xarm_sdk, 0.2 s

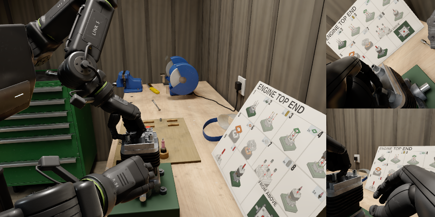R 481 -99 175, -18 76 -63, 79 49 36, 11, tips 13 27 105, 18 51 105, 3 51 105, -10 52 102, -23 53 92. L 440 14 188, 0 1 -100, -95 -31 0, 5, tips 15 -26 90, 15 -50 91, 6 -36 62, -8 -34 54, -18 -32 49. Base. Camera 625 -479 462, -18 92 -35, 98 18 -4
right.set_servo_cartesian([481.4, -99.2, 175.0, 149.8, -43.7, 143.5])
right.set_gripper_position(114)
right.move_thumb(12.7, 27.4, 104.5)
right.move_index(17.6, 50.9, 105.4)
right.move_middle(3.4, 50.8, 105.2)
right.move_ring(-10.4, 51.5, 102.4)
right.move_little(-23.2, 53.1, 91.6)
left.set_servo_cartesian([440.5, 13.9, 187.7, -179.8, 0.5, -71.7])
left.set_gripper_position(50)
left.move_thumb(14.8, -25.8, 90.1)
left.move_index(15.2, -49.9, 91.4)
left.move_middle(5.5, -36.5, 61.5)
left.move_ring(-7.9, -34.0, 54.3)
left.move_little(-17.6, -32.3, 49.0)
base.move(0.0, 0.0, 0.0)

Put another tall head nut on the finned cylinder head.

right.set_servo_cartesian([481.4, -99.0, 175.0, 149.9, -43.6, 143.4])
right.move_index(17.6, 51.5, 105.8)
right.move_middle(3.4, 50.9, 105.2)
right.move_ring(-10.5, 51.4, 102.4)
right.move_little(-23.1, 53.6, 91.7)
left.set_servo_cartesian([440.4, 13.3, 187.1, -179.8, 0.1, -74.2])
left.set_gripper_position(30)
left.move_thumb(14.8, -25.6, 90.1)
left.move_index(16.2, -44.9, 91.4)
left.move_middle(5.5, -36.8, 62.9)
left.move_ring(-8.0, -34.0, 55.5)
left.move_little(-17.3, -32.3, 49.9)
base.move(0.1, -0.1, 0.0)
